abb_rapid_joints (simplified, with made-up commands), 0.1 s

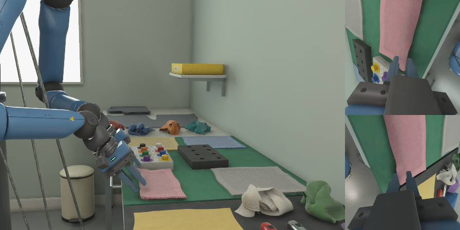R joints -36 -35 117 -28 -52 -42, 324 -139 839, 63 0 -78, 78 -1 63, 20. L joints -60 -23 111 -36 -70 -22, 325 35 840, 63 0 -77, -77 0 -63, 20. Torso joints 748. Base. Camera 246 -1070 1181, 18 97 -15, 98 -18 1
T_ROB_R: MoveAbsJ [-36.4,-35.5,117.1,-28.2,-51.8,-41.7], v10, fine, tool0;
T_ROB_R: g_MoveTo 19.7;
T_ROB_L: MoveAbsJ [-60.1,-23.0,110.6,-35.9,-69.6,-22.3], v10, fine, tool0;
T_ROB_L: g_MoveTo 19.5;
Set_torso [747.9];
Set_base [0.0,0.0,0.0];

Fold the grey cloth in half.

T_ROB_R: MoveAbsJ [-33.2,-34.7,121.6,-20.7,-59.4,-50.4], v300, fine, tool0;
T_ROB_R: g_MoveTo 24.7;
T_ROB_L: MoveAbsJ [-56.8,-22.4,114.8,-29.1,-74.2,-29.4], v300, fine, tool0;
T_ROB_L: g_MoveTo 24.5;
Set_base [0.0,0.1,0.0];
